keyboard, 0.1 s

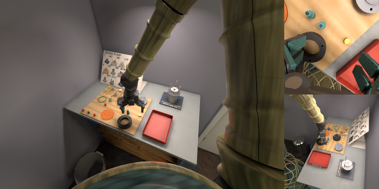R -59 536 435, 1 100 0, 100 -1 5, 106. Base. Head -13 43. Camera 1521, 0 68 73, 100 0 0

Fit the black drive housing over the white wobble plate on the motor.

> a13 f8 s8 q1
